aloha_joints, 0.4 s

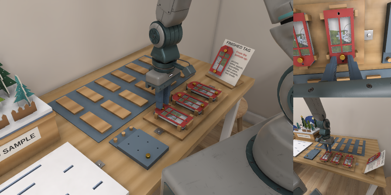R joints -5 35 1 128 -2 17 -13, 441 36 49, -1 0 -100, -35 94 0, 22. Torso joints 560. Base. Camera -57 378 496, 71 -40 -58, -49 -87 1
[-0.079, 0.608, 0.017, 2.241, -0.035, 0.305, -0.228, 0.20, 0.560, 0.000, 0.000, 0.000]

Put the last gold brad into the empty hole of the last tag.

[-0.211, 0.535, 0.001, 2.350, -0.009, 0.262, -0.125, 0.22, 0.560, 0.000, 0.000, 0.000]
